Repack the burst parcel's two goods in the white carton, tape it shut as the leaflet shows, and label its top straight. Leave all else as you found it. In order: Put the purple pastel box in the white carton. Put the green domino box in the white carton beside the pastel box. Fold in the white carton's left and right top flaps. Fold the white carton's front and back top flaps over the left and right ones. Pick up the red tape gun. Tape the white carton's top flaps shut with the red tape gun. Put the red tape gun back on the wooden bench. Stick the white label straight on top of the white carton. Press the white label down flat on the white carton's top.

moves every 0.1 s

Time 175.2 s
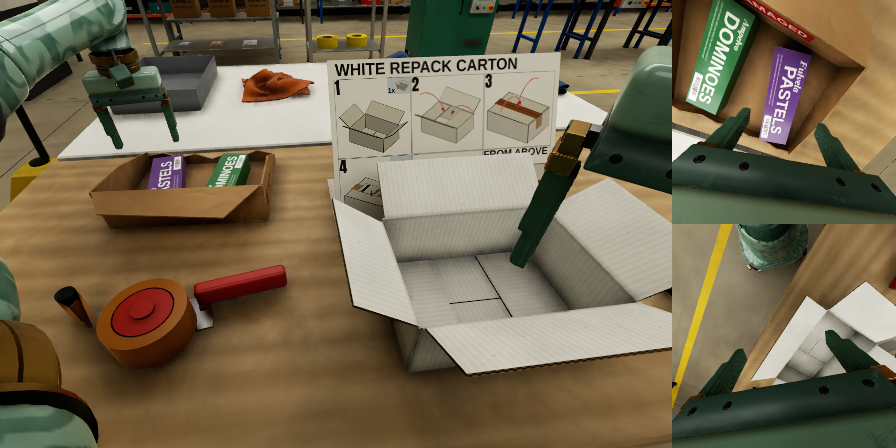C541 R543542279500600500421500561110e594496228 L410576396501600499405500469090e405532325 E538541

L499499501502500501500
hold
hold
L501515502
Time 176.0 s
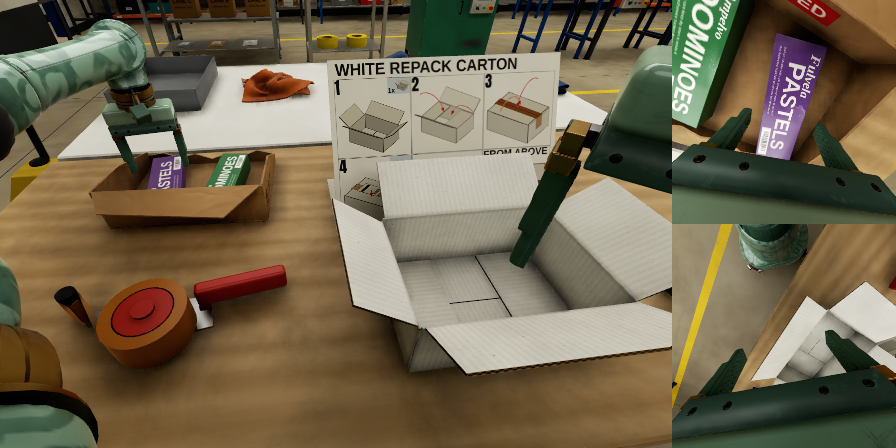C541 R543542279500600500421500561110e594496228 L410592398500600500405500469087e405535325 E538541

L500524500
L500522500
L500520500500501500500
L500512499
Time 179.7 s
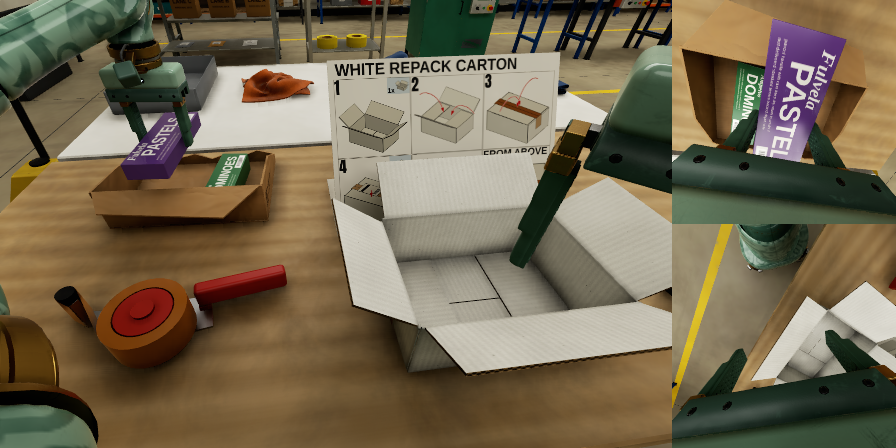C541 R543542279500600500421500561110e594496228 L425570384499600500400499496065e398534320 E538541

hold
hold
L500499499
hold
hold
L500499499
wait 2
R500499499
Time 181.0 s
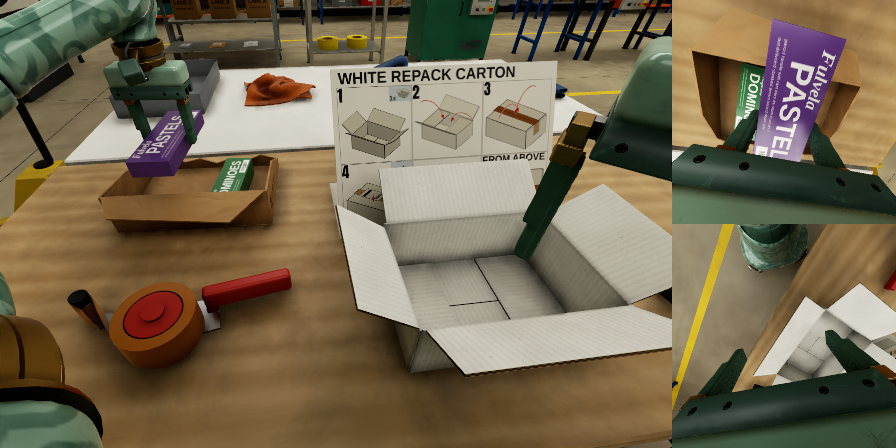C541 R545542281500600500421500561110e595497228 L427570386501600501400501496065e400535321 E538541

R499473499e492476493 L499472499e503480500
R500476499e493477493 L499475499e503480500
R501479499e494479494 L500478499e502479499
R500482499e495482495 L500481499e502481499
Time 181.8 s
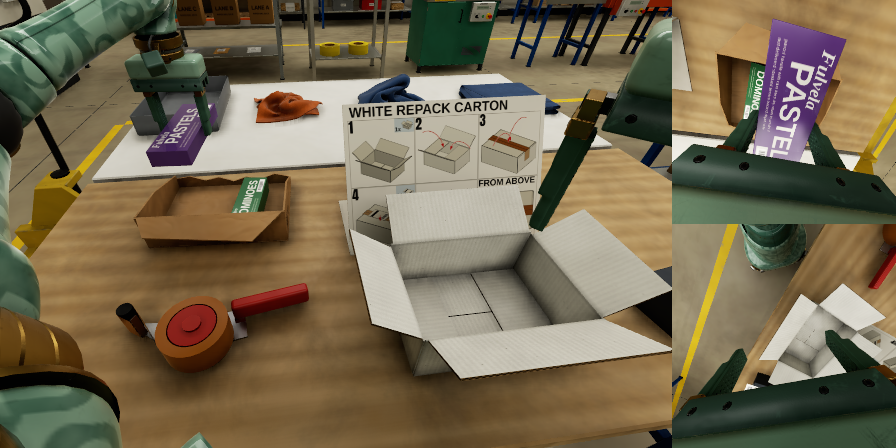C541 R550541288501600501421500561110e595496230 L432569393501600501400501496065e407536327 E538541

R500478500e494478495 L500477499e503479500
R501480500e495480496 L500479499e503480499
R501481500e495480497 L501480500e504480500
R501481500e495480497 L501480500e504480500
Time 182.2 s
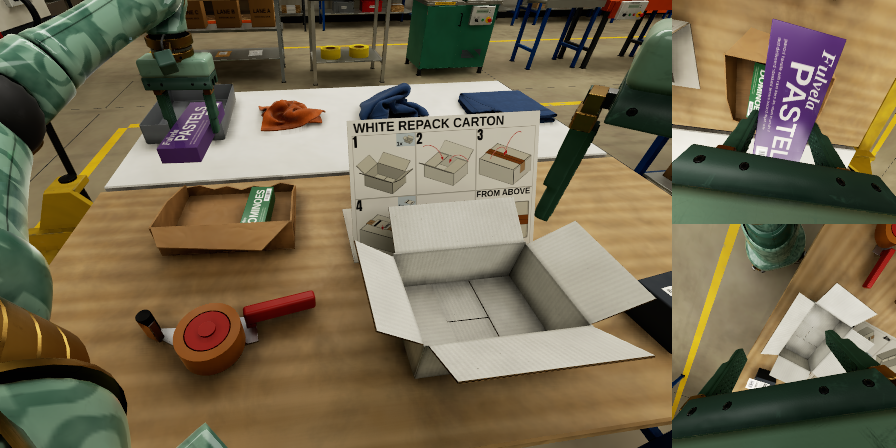C541 R553542291501600500421500561110e595496232 L435569396501600501400501496065e411536330 E538541

R500483500500500501500e496482497 L500483500e503482500
R501489500e498486499 L500489500500500501500e503487500
hold
hold
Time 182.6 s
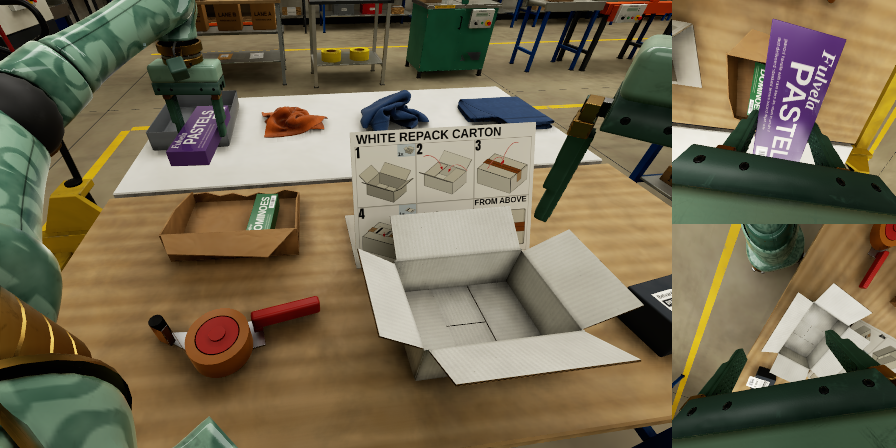C541 R554544293500600500421500561110e595496233 L437572398500600500400500496065e413536332 E538541

R500500500
R500498499500500500500
hold
L503499497500501500500
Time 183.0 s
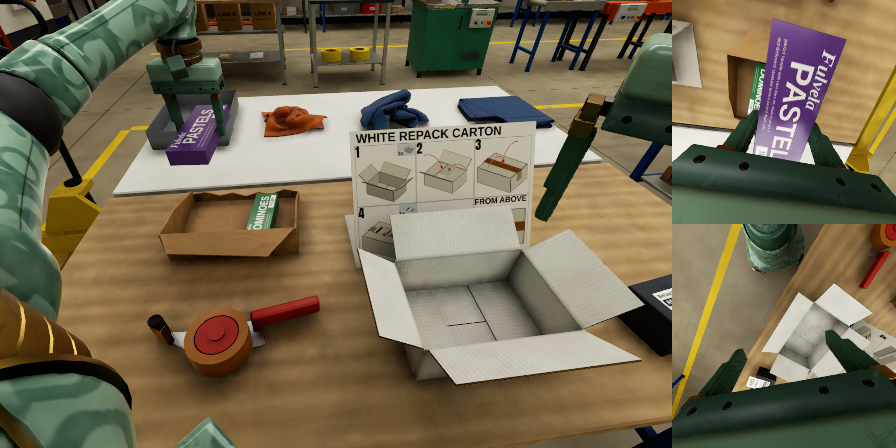C541 R554544293500600500421500561110e595496233 L437572398500600500400500496065e413536332 E538541

L521503488499507500500
L540508478499513499500
L549510473500516499500
R500499499 L549510473500516500500
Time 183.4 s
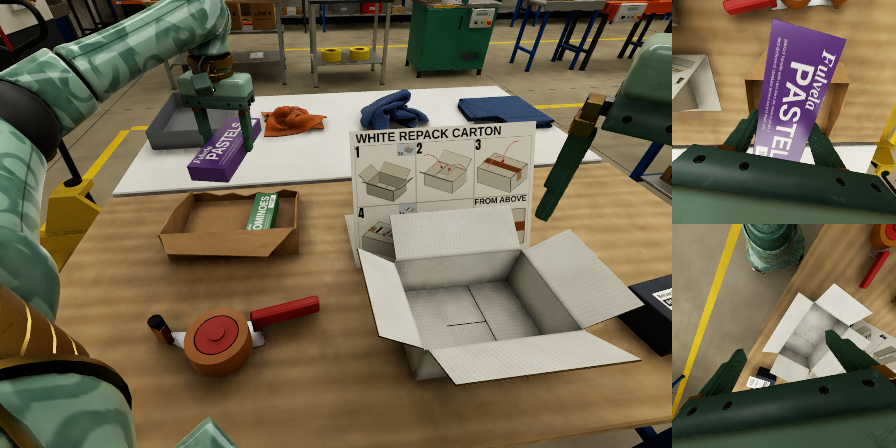C541 R554544293500600500421500561110e595496233 L453576389500600500401499515065e412538331 E538541

L549510473499516500500
L550511473499517499500
L550510473500517499500
L550510472500517499500
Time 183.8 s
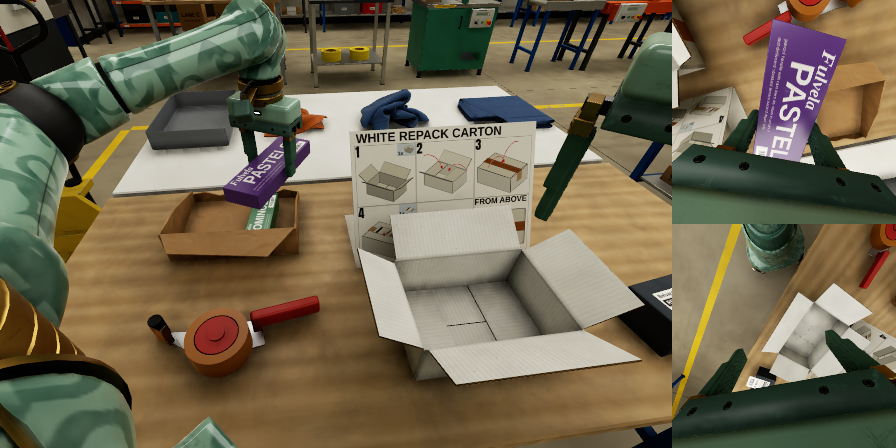C541 R554544293500600500421500561110e595496233 L474581377500600500408500539065e416540334 E538541

L550510472499516500500
L550511473499516500500
L550510473500516499500
L549510472500517499500
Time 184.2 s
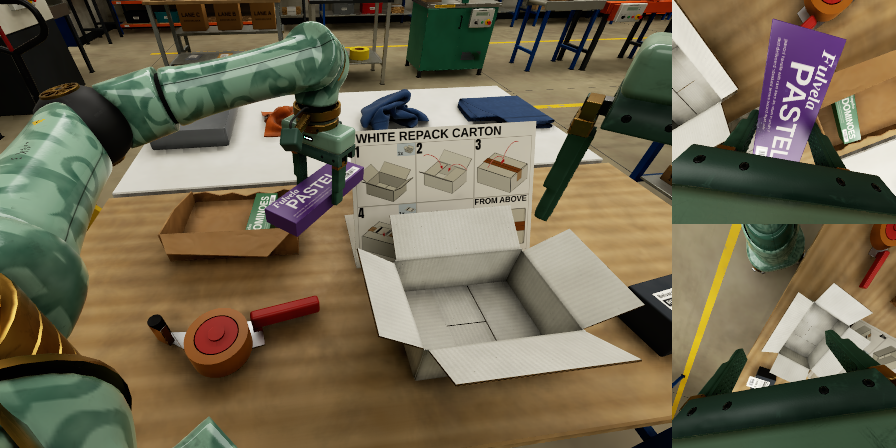C541 R554544293500600500421500561110e595496233 L493586367500600500418500557065e428542339 E538541

L549510473500517500500
L549510473500516499500
L549511473500516499500
L548511473500516500500
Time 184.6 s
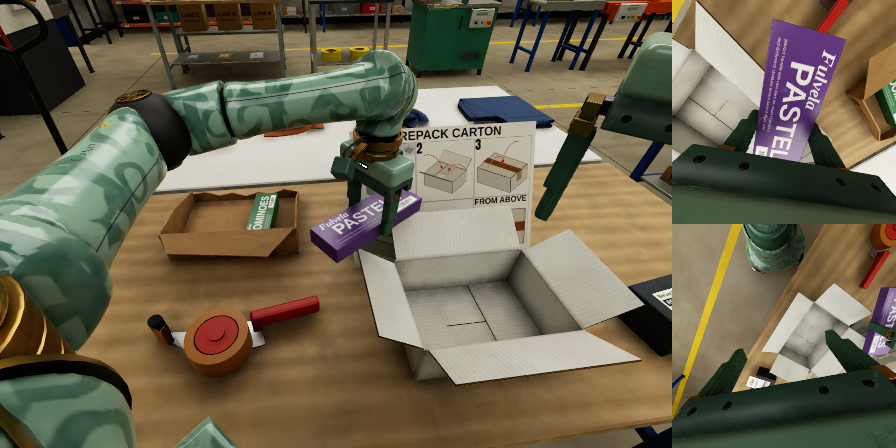C541 R554544293500600500421500561110e595496233 L517592354500600500438500578065e444545342 E538541

L548510473500516500500
L548510473500516499500
L548511473500516499500
L549511473500516499500
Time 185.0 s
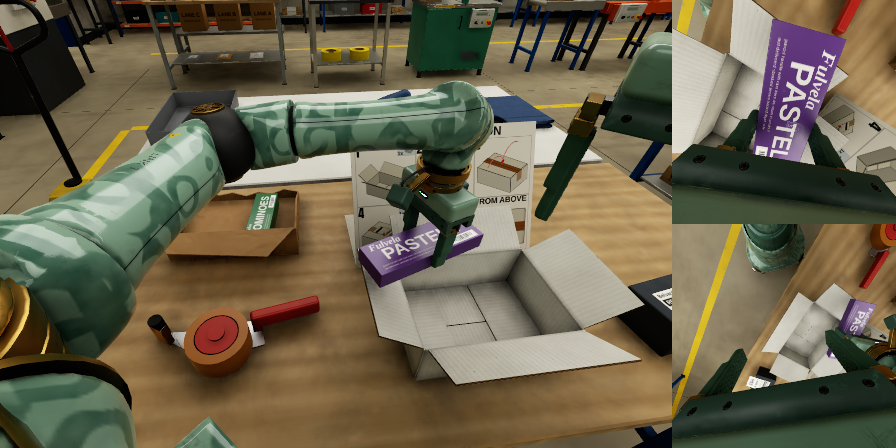C541 R554544293500600500421500561110e595496233 L539597342500600499458500591065e464548341 E538541

L549510473500516500500
L548510473500516500500e548513483
L548511473500516499500
L545510475500515499500
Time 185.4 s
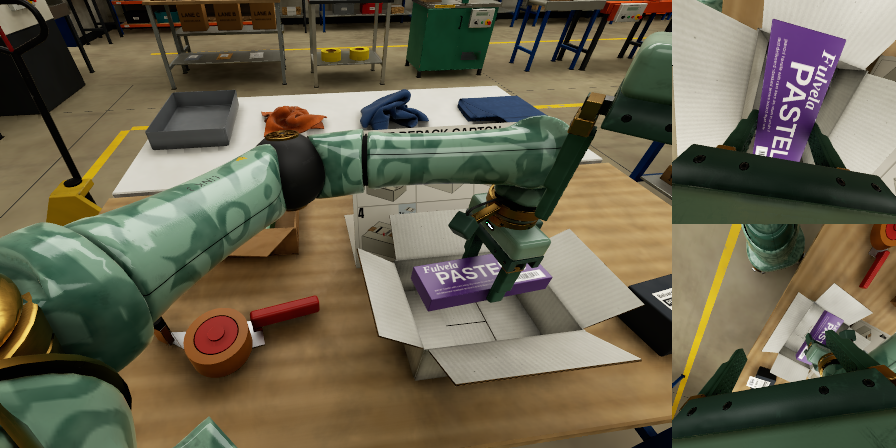C541 R554544293500600500421500561110e595496233 L560602330499600499482501598065e485553334 E538541

L527505485501510499500
L509501495
hold
hold
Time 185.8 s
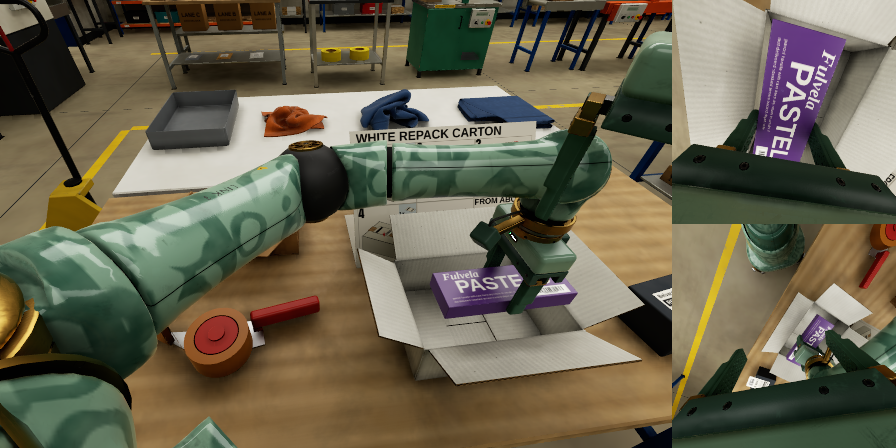C541 R554544293500600500421500561110e595496233 L565603328500600500488500599065e492555330 E538541

hold
hold
hold
L499498501
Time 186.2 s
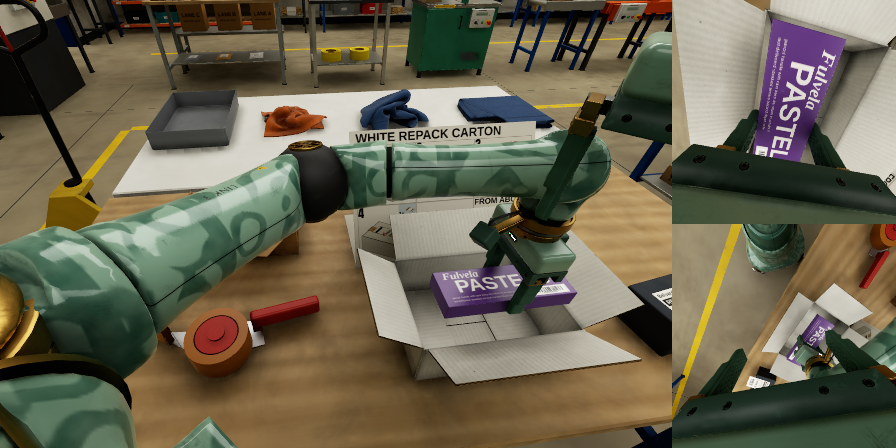C541 R554544293500600500421500561110e595496233 L564603328500600500488500599065e492555330 E538541

hold
L500498500
hold
hold
L499517499500500500490
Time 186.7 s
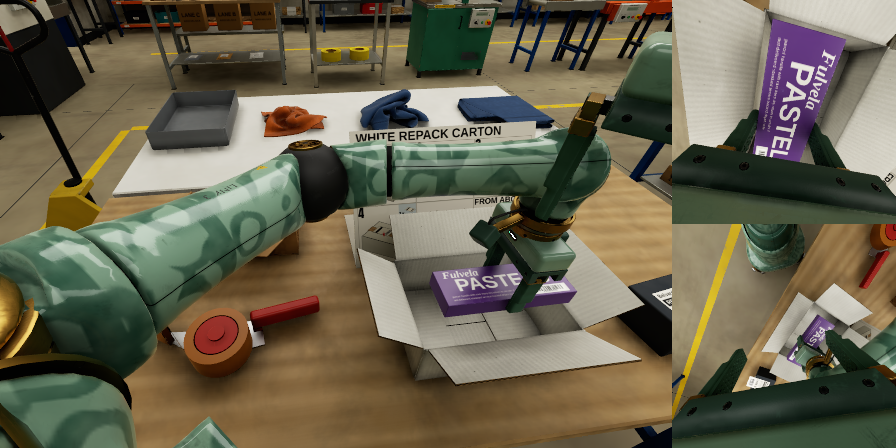C541 R554544293500600500421500561110e595496233 L565604328500600500487500599065e492554330 E538541

L499534499
L500541499
L500540499500500500500
L499539499
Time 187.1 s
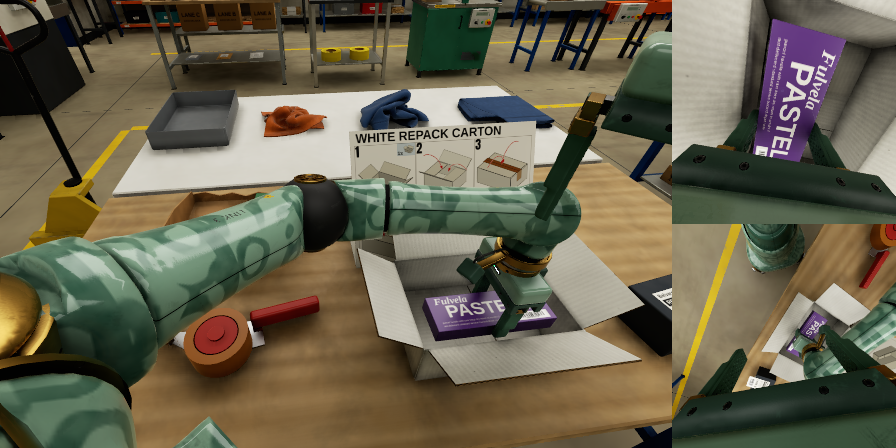C541 R554544293500600500421500561110e595496233 L565622328500600499487501599065e492564327 E538541

L499537499
L499532499
L499526499
L500519499
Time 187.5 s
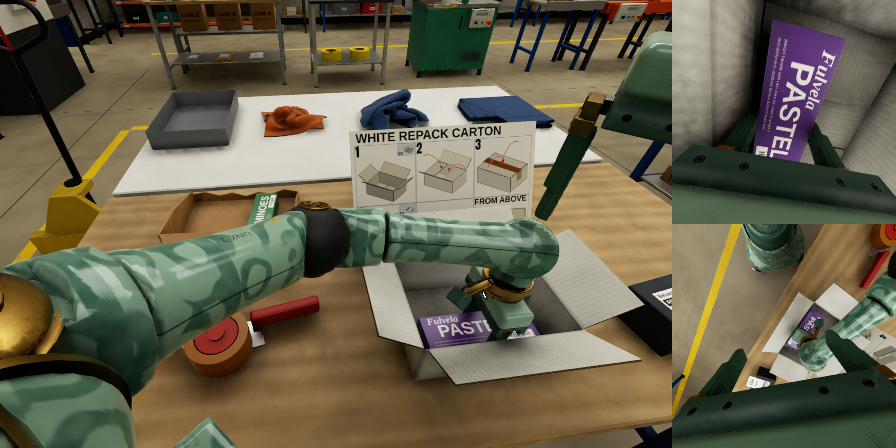C541 R554544293500600500421500561110e595496233 L565635328500600499487501599065e492572324 E538541

L500515499500501500510
L499508500500500500507
hold
hold
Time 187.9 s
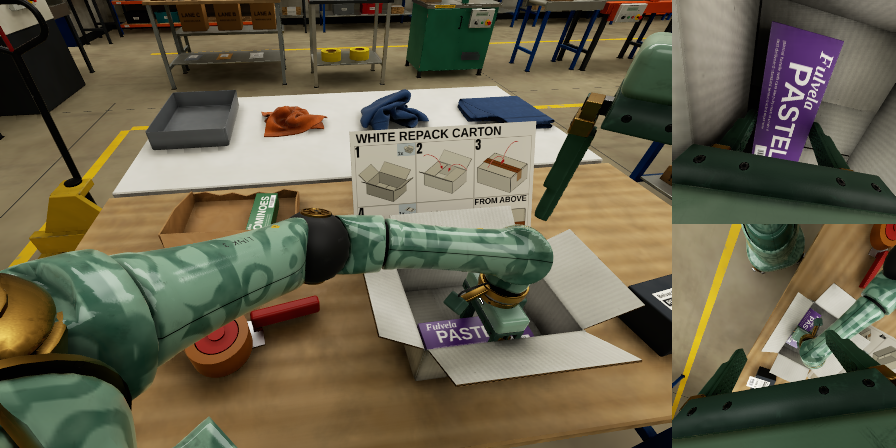C541 R554544293500600500421500561110e595496233 L565638328500600498487502599072e493574323 E538541

hold
hold
L500487499
L500471499
L500457499
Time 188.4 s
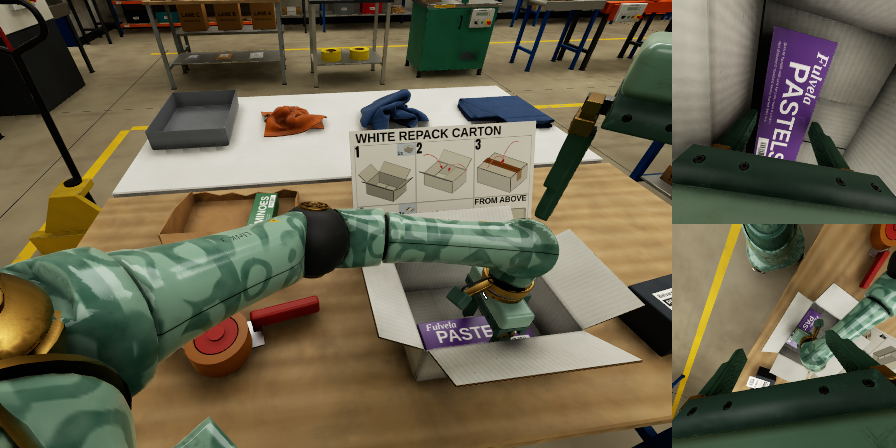C541 R554544293500600500421500561110e595496233 L565632328500600499487501599072e492571324 E538541

L500451499
L499449501
L495451505500499500500
L482461514501493500500
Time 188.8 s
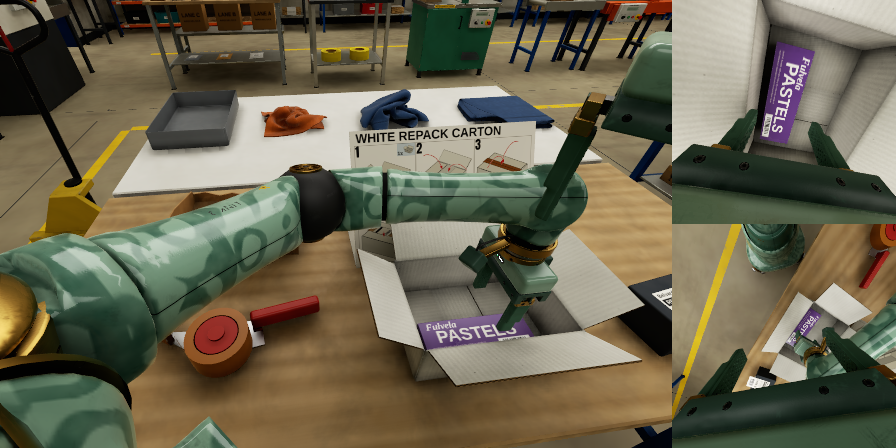C541 R554544293500600500421500561110e595496233 L564614328500600500487500599072e491560330 E538541

L468472524501487499503
L458481530501484499500
L454486533502483499504
L453489534502483499500
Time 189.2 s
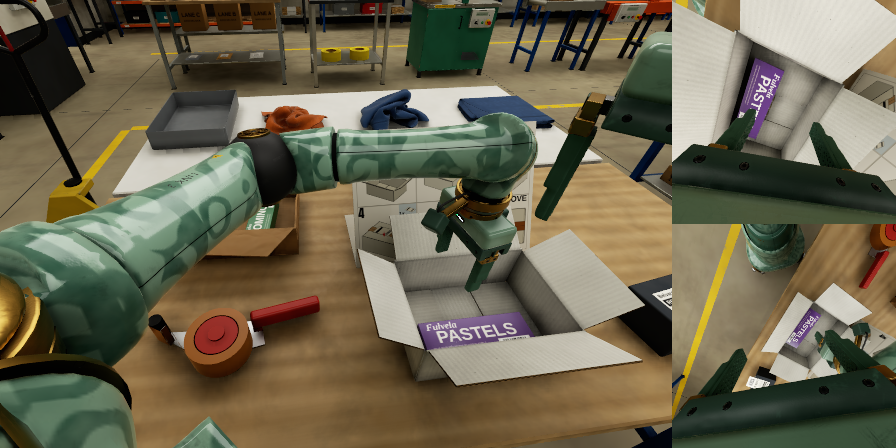C541 R554544293500600500421500561110e595496233 L547602341502600503466498594076e474554338 E538541

L454491534502483498500
L453493535502482498500
L453494535502482499500
L453495534502483499500
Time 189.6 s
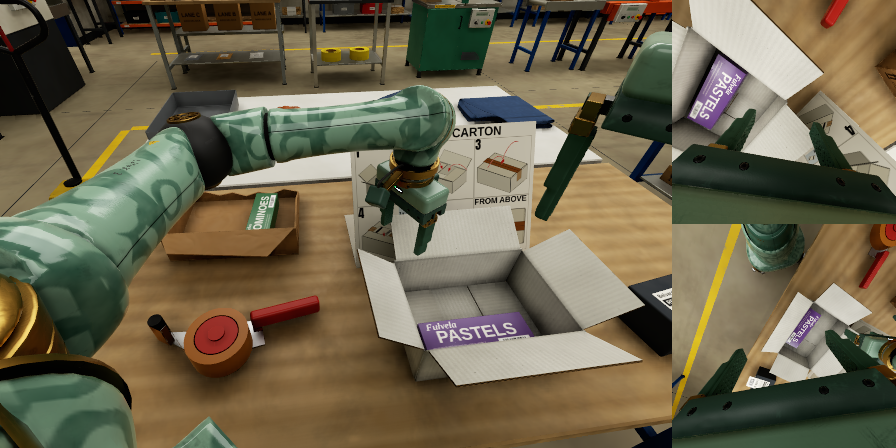C541 R554544293500600500421500561110e595496233 L530599354504600506445497583076e454551342 E538541

L453496534502483499504
L453498534502483499500
L453500534502483498504
L453501534502483498500
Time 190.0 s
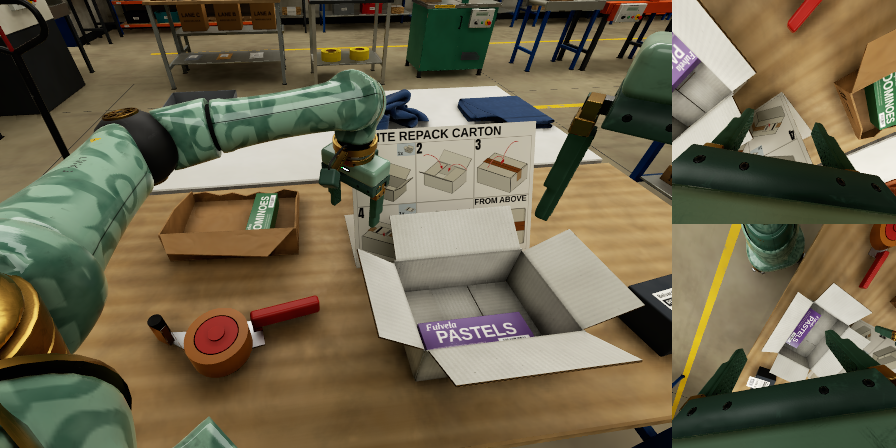C541 R554544293500600500421500561110e595496233 L507598371505599510423497564081e436549341 E538541

L453502534502483499500
L453504534503483499500
L453506533503483499500
L454508533502483498500
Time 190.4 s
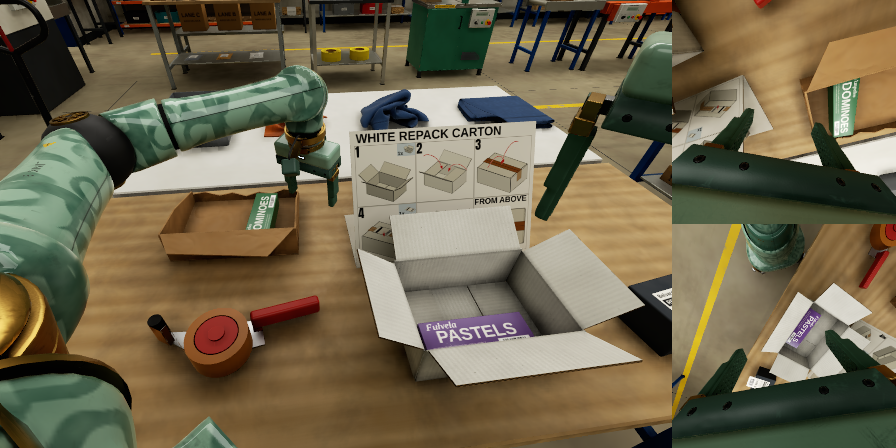C541 R554544293500600500421500561110e595496233 L489600384504599514410497544081e425549337 E538541

L453509534502483498500
L454510533503483499500
L454511532503483499500
L454514532503483499500
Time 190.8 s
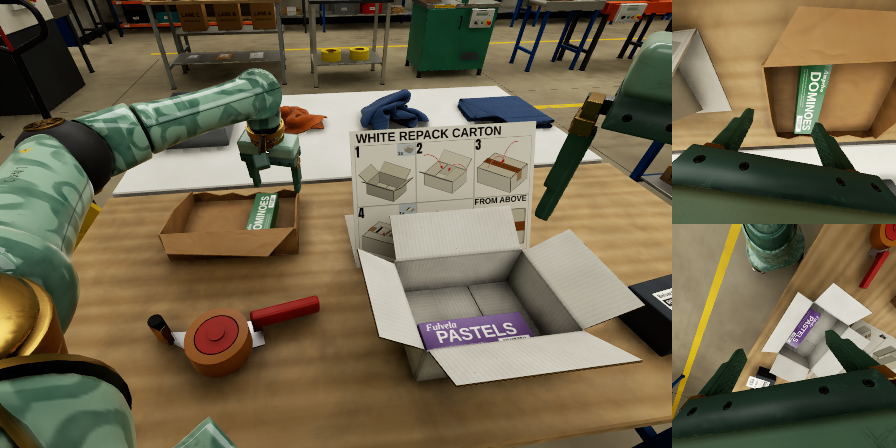C541 R554544293500600500421500561110e595496233 L466605401502598518401499517081e419550335 E538541

L458514530503484499500
L474508518502490499500
L492502506
hold
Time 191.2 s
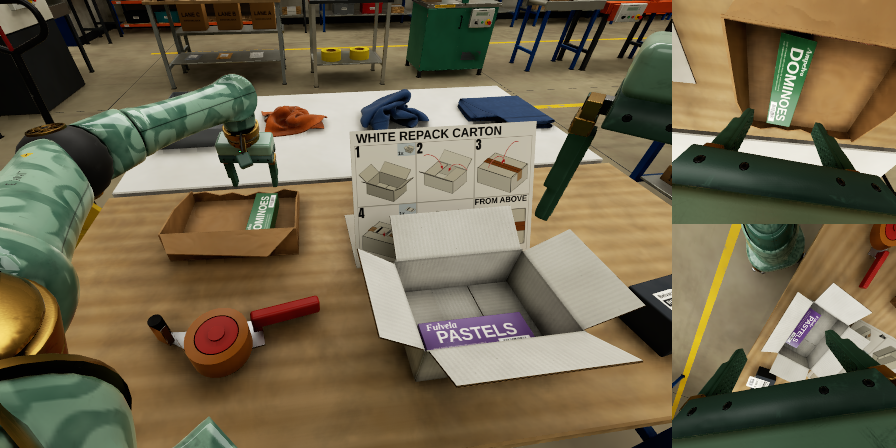C541 R554544293500600500421500561110e595496233 L455609410501598520400501501081e420552335 E538541

hold
hold
hold
L501516499
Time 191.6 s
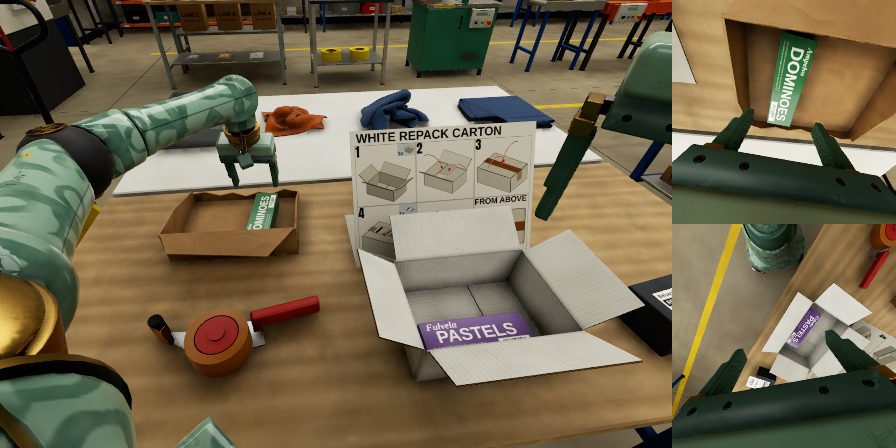C541 R554544293500600500421500561110e595496233 L455609410501598521400501501081e420552335 E538541

L501532499
L500537499500499500500
L499534499
L500529499
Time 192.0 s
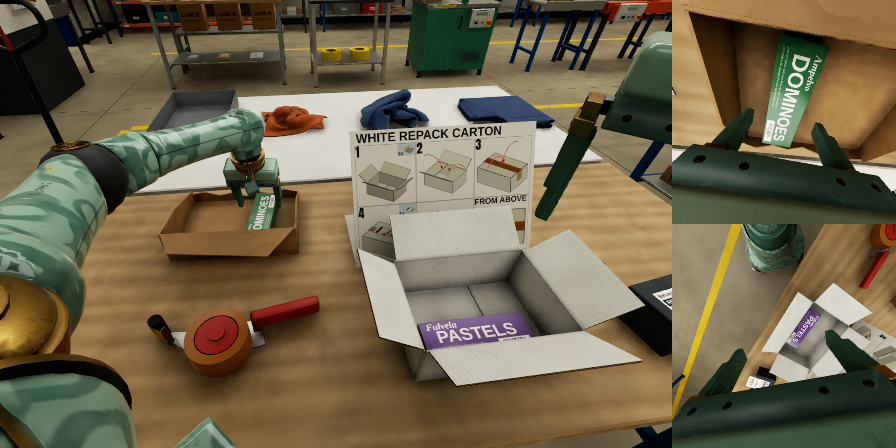C541 R554544293500600500421500561110e595496233 L455625409500598520400500500081e422557335 E538541

L500524499
L500522499
L500520499
L500512500
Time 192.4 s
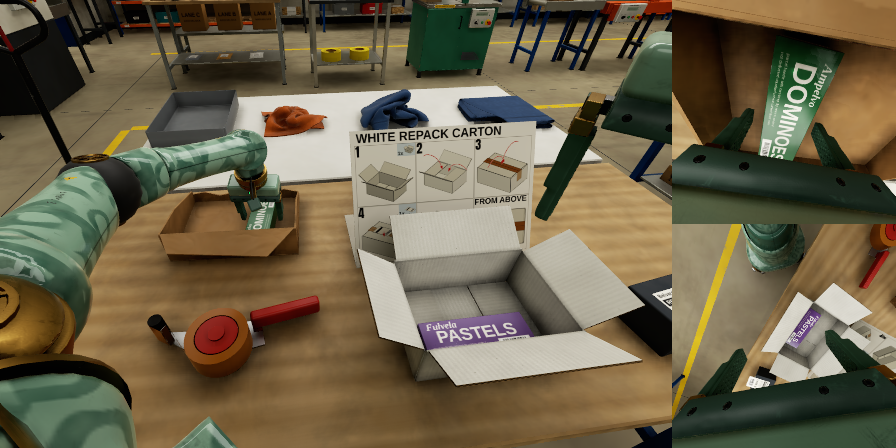C541 R554544293500600500421500561110e595496233 L455635409501598520400501500081e425562335 E538541

hold
hold
L500499499500500500494
hold
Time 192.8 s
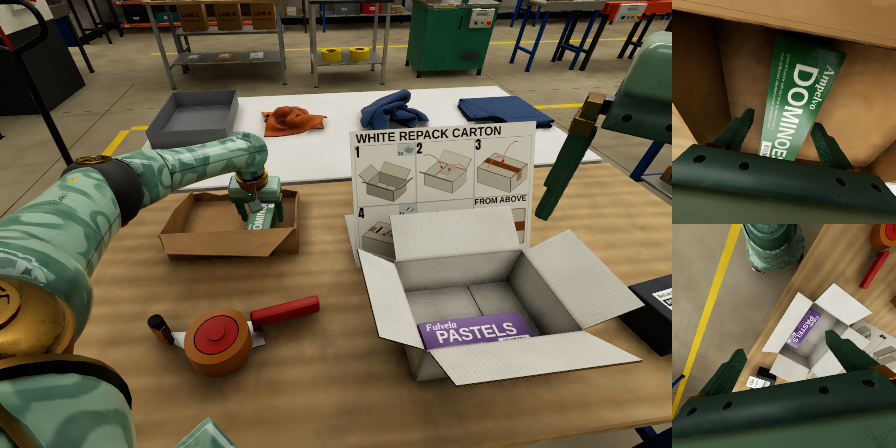C541 R554544293500600500421500561110e595496233 L455635410501598520400501500075e425562335 E538541

hold
L500499499500500500494
hold
L499499500500500500494
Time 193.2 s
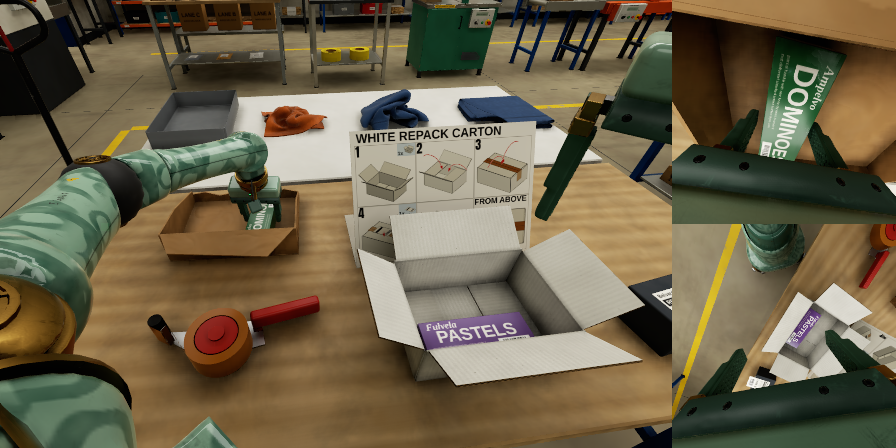C541 R554544293500600500421500561110e595496233 L455635409500598520400500500063e425562335 E538541

hold
L500500500500500500494
hold
L501500499500500500494
